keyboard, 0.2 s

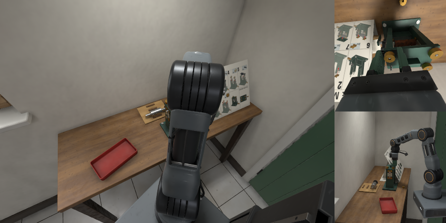R 112 476 537, 0 100 0, -84 0 -55, 33. Base. Head -45 46. Camera 1443, 0 72 70, 100 0 0

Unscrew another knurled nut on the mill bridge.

> e16 x33
